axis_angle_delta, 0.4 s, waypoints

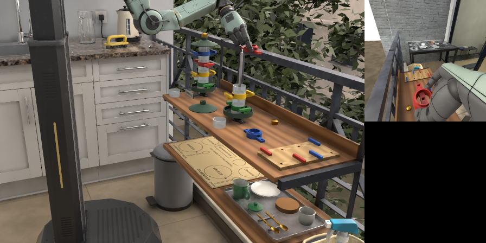R 665 -37 303, 51 -19 -84, -36 -93 -1, 32, tips 19 21 148, 19 91 150, 8 54 76, -13 51 67. Base. Camera 78 -1511 570, 19 91 -36, 98 -20 1

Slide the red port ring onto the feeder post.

position: -4.3 -3.3 3.9; rotation: -0.42 0.41 -0.81 1.1; gripper: 1.7; thumb: 0.2 2.0 -0.4; index: 0.3 -2.1 -0.4; middle: 0.0 0.0 0.0; ring: 0.0 0.0 0.0
base: 0.0 0.0 0.0
